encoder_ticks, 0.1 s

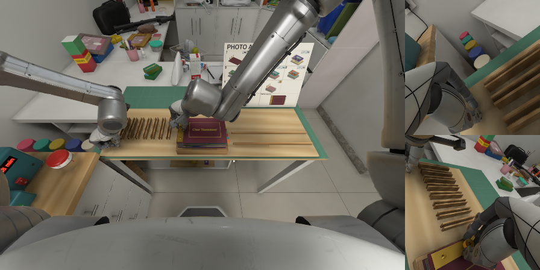R joints 124 29 -128 132 25 -38 130, 464 84 113, -2 1 -100, 79 62 -1, 7, tips 16 37 134, 26 63 136, 6 58 134, -11 44 62. L joints 97 70 -123 122 -108 83 -18, 431 385 24, 0 0 -100, 0 -100 0, 0, tips 17 -42 133, 18 -62 134, 7 -47 79, -11 -44 69. Torso joints 617. Base. Head 0 55. Camera 126 -1 537, 57 0 -82, 0 -100 0
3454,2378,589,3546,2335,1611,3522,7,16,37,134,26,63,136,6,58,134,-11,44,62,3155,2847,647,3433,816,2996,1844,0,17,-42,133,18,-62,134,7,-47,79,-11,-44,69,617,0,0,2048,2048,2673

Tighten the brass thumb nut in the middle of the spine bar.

3508,2275,660,3562,2630,1410,3731,0,18,55,128,25,54,133,6,57,133,-10,45,61,3148,2843,646,3427,814,2990,1843,3,17,-37,134,17,-66,135,7,-47,79,-11,-44,69,617,0,0,2048,2047,2672
